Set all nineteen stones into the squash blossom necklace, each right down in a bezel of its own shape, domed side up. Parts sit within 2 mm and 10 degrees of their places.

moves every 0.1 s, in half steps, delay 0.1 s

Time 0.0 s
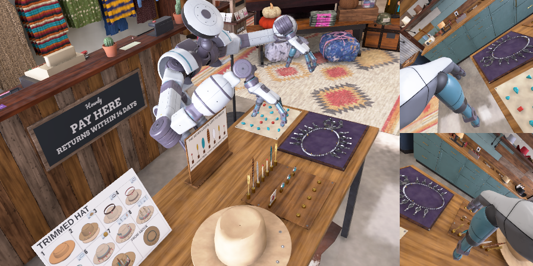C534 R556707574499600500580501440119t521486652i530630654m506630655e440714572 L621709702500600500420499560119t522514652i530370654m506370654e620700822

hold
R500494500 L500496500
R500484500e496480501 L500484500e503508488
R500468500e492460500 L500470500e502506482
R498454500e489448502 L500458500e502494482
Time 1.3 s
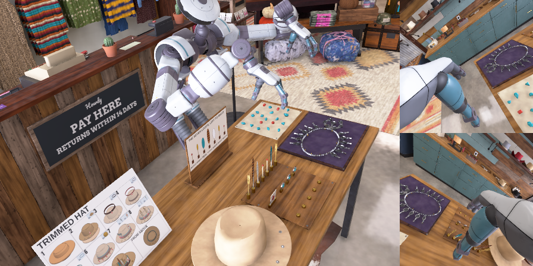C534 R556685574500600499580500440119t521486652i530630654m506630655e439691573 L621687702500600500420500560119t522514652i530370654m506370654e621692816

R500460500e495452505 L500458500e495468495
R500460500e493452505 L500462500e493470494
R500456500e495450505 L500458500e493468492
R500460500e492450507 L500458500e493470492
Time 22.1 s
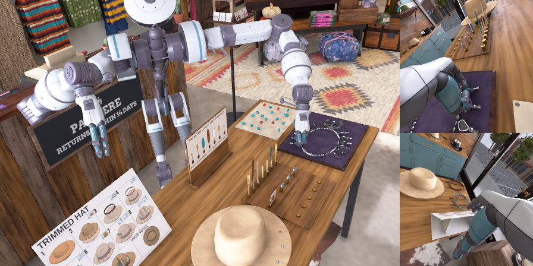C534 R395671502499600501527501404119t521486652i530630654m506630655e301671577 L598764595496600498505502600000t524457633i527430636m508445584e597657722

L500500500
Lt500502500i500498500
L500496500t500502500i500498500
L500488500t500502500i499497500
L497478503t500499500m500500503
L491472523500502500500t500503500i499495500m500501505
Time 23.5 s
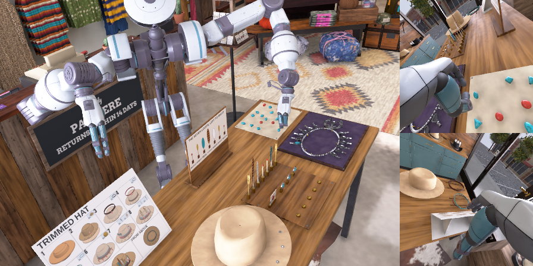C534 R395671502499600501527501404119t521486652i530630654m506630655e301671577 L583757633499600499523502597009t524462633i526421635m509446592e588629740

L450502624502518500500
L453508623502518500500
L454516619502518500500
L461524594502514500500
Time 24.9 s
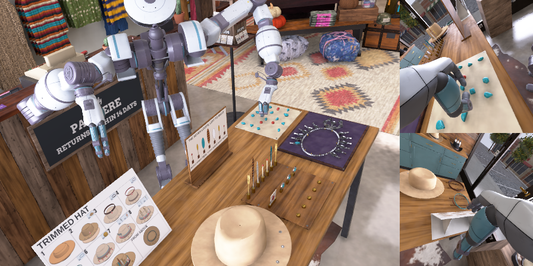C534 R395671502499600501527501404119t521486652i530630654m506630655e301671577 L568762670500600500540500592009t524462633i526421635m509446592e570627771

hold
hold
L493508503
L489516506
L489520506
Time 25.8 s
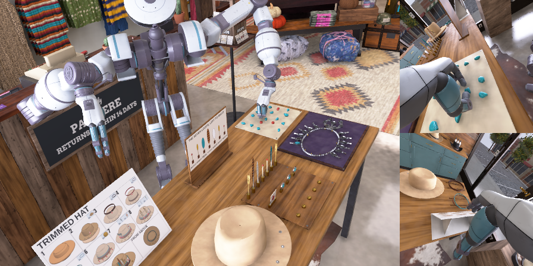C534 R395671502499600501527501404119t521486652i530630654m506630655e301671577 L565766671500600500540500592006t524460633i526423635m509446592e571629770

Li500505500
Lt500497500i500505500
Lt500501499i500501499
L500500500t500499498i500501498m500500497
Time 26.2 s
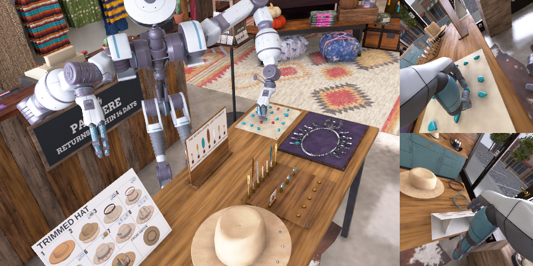C534 R395671502499600501527501404119t521486652i530630654m506630655e301671577 L565767671500600500540500592001t524458634i527427636m509446592e571630770

Lm500501496
L500498500t501497499i501503499
L500488500m500500496
L502476498500502500500
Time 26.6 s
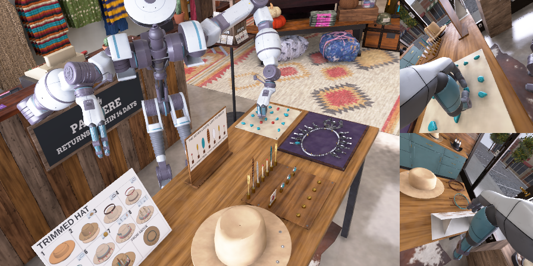C534 R395671502499600501527501404119t521486652i530630654m506630655e301671577 L565766671500600500540500592001t524458633i527427635m509446589e571629770

L514458485500504500500i500503499m500499497
L530450466500506500500m500499498
L552464440500512500500e527508469
L570488421500516500500
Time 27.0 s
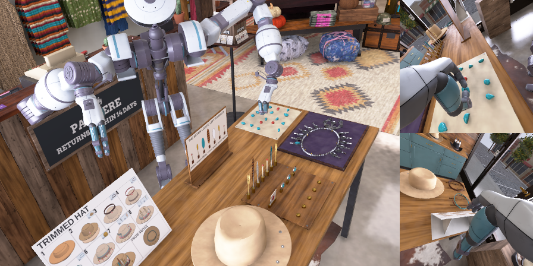C534 R395671502499600501527501404119t521486652i530630654m506630655e301671577 L568759668500600500542500591001t524458633i527428635m509445585e569627771

L579500411500518500500
L581502409500516500500
L579500411500516500500
L576500412500518500500
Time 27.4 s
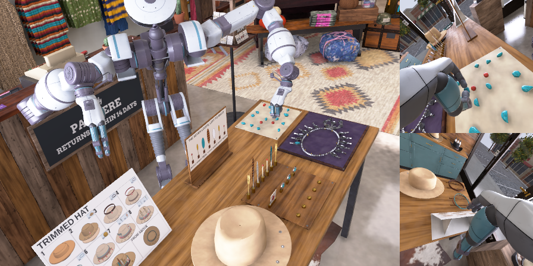C534 R395671502499600501527501404119t521486652i530630654m506630655e301671577 L584757651499600500553501585002t524458633i527428635m509445585e580636759

L577500410500518498500
L579500411500516498500
L579504411500516498500
L576506414500516498500
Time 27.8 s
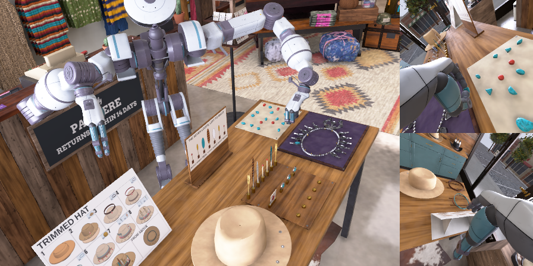C534 R395671502499600501527501404119t521486652i530630654m506630655e301671577 L600757632499600500563501577002t524458633i527428635m509445585e591648742

L560504431498514498500
L543502454498510498500
L521502478
hold
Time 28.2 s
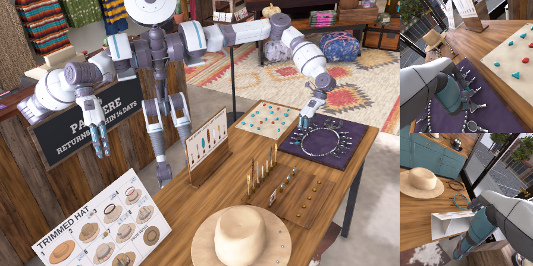C534 R395671502499600501527501404119t521486652i530630654m506630655e301671577 L614758618499600499571501570002t524458633i527428635m509445585e596657727

hold
hold
L495508505506500501500
L490518510510500502500
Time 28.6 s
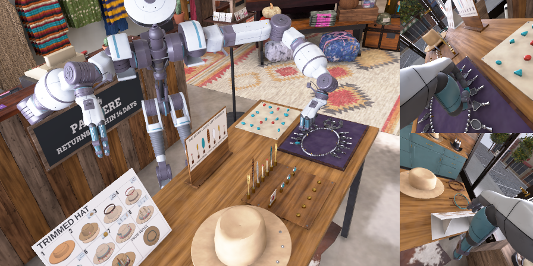C534 R395671502499600501527501404119t521486652i530630654m506630655e301671577 L614758617500600499571501570002t524458633i527428635m509445585e597658726

L490520508508500502500
L495516505506500501500
L497512503
L500510502
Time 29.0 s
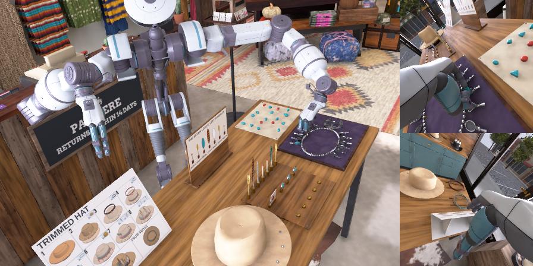C534 R395671502499600501527501404119t521486652i530630654m506630655e301671577 L613762619498600504571498570002t524458633i527428635m509445585e597659724

L500508500
L500508500
hold
hold
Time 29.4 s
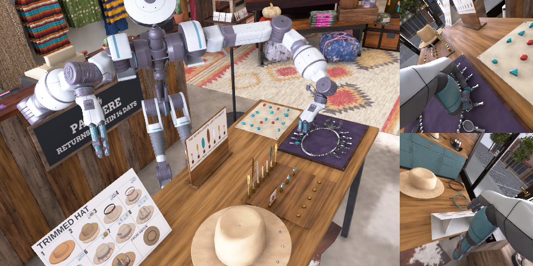C534 R395671502499600501527501404119t521486652i530630654m506630655e301671577 L613763619498600505571498570002t524458633i527428635m509445585e597659724

hold
Lt500499500i500502500
L500498500t500501500i500501500
Li500499500
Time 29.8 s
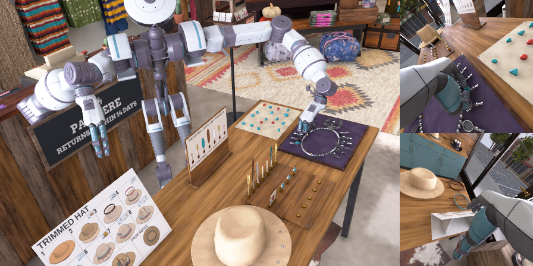C534 R395671502499600501527501404119t521486652i530630654m506630655e301671577 L613764619498600505571498570002t524458633i527428635m509445585e597659724

hold
L500498500t500501500i500497500
L500496500i499497500m500501504
L500488500m500501506
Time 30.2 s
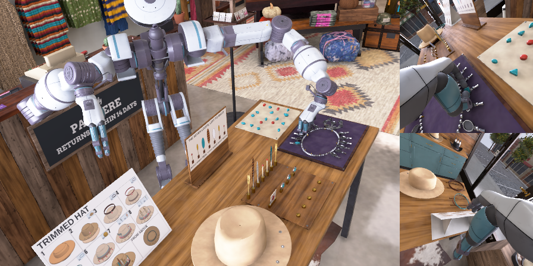C534 R395671502499600501527501404119t521486652i530630654m506630655e301671577 L613763619498600505571498570003t524459633i527427635m509445585e597659724

L496480501500502500500m500500506
L483472513498510500500t500503500i500496500m500500503
L465472527498522500500m500500503
L440482548498540500500m500500502
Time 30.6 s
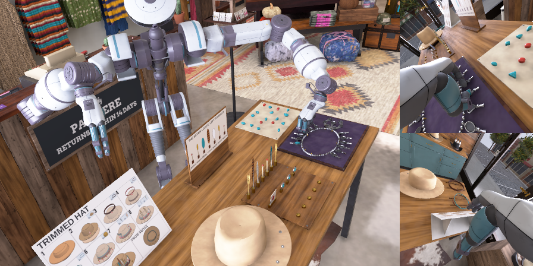C534 R395671502499600501527501404119t521486652i530630654m506630655e301671577 L611760620499600505573498568005t524460633i526423636m509446591e597658726

L420494564498554502500
L410500573498562502500
L408502572498562502500
L410508573500562502500e493494523
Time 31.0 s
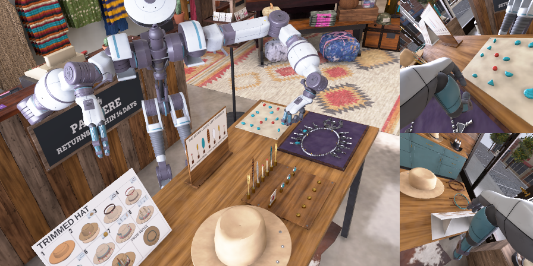C534 R395671502499600501527501404119t521486652i530630654m506630655e301671577 L596757632501600502592499538009t524462633i526421636m509446593e595653732

L413518571499560504500
L430522556499548504500
L450526540502534502500
L475516519502518502500
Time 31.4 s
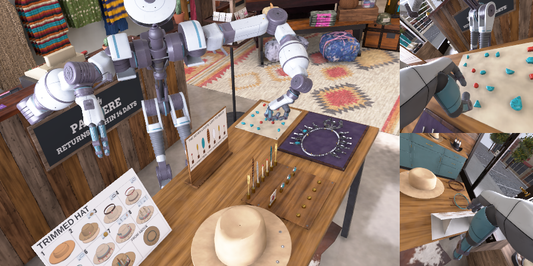C534 R395671502499600501527501404119t521486652i530630654m506630655e301671577 L579760646500600499600500499009t524462633i526421636m509446593e593652737

hold
hold
hold
L500508508
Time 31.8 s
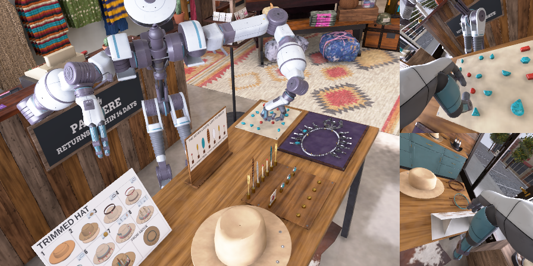C534 R395671502499600501527501404119t521486652i530630654m506630655e301671577 L575762648499600500600501491009t524462633i526421636m509446593e594652736

L501518515
L501520515
L502518509t500497500i500502500
L501514504t500494500i500505500
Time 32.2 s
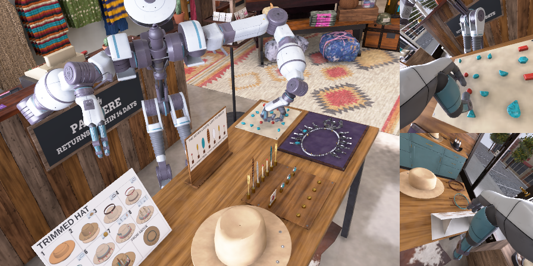C534 R395671502499600501527501404119t521486652i530630654m506630655e301671577 L575765650499600500600501491009t524462633i526421636m509446593e593652736

L500510500500502500500i500505500
Li500505500
Lt500498500i501505500
Lt500502499i500501499
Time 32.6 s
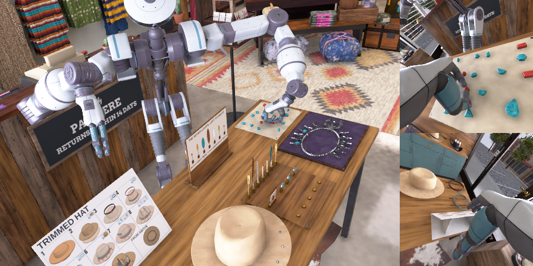C534 R395671502499600501527501404119t521486652i530630654m506630655e301671577 L576767651499600500599501490001t524457633i527425636m509446593e594652735

Lt500500498i500502498m500500497
Lm500501496
Lt500498499i500503499
L500498500m500500496
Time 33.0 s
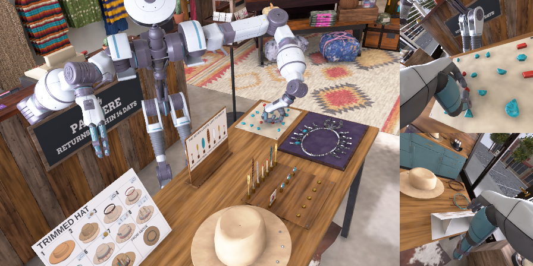C534 R395671502499600501527501404119t521486652i530630654m506630655e301671577 L576767651499600500599501490001t524458632i527427635m509446590e594652735

L500488500
L504476501500498500500m500500497
L523458499500488500500m500499497
L548448494500478500500
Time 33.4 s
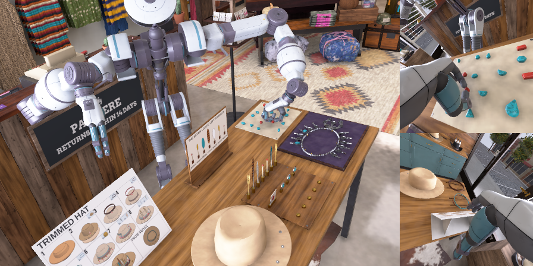C534 R395671502499600501527501404119t521486652i530630654m506630655e301671577 L576764651499600500600501491001t524458633i527428635m509446586e593651737

L586464490500462500500
L614488486500450500500
L628502485500444500500
L632502486498442500500e500508502
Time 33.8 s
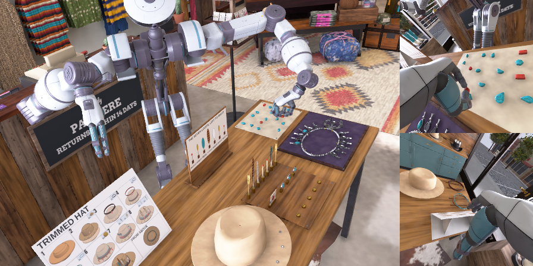C534 R394671502499600501527501404119t521486652i530630654m506630655e301671577 L592757649499600500599501516002t524458633i527428635m509445584e592649740

L630500485498442500500
L628500485498442498500
L628502485498444498500
L630504485498444498500
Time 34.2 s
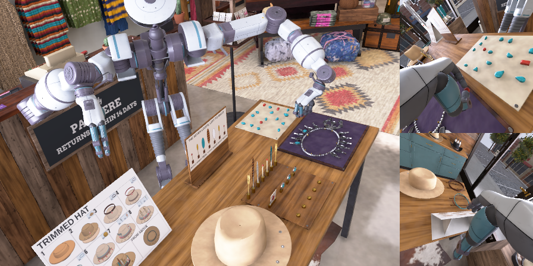C534 R395671502499600501527501404119t521486652i530630654m506630655e301671577 L619757646498600500584502554002t524458633i527428635m509445584e592651739

L630504485501442496500
L624504486501444496500
L601504489499454496500
L571504493499468496500
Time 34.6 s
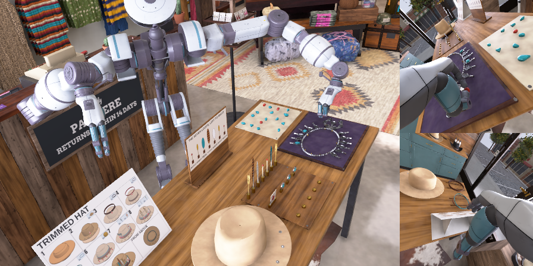C534 R395671502499600501527501404119t521486652i530630654m506630655e301671577 L646757643499600500555501583002t524458633i527428635m509445584e595654733

L536504496499482496500
L513502499
L500502500500500498500
hold
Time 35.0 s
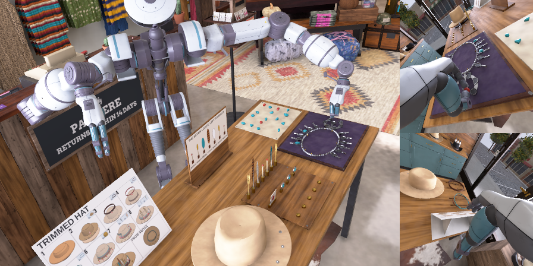C534 R395671502499600501527501404119t521486652i530630654m506630655e301671577 L655758642500600499542501591002t524458633i527428635m509445584e595656731

hold
hold
hold
L493510503497498497500
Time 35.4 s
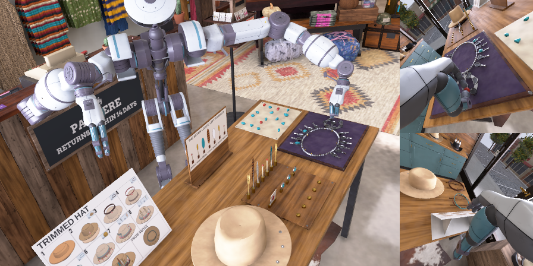C534 R395671502499600501527501404119t521486652i530630654m506630655e301671577 L655758642500600499542500591002t524458633i527428635m509445584e595656731

L486518507495496495500
L486518507495496495500
L493514505497496497500
L498512502
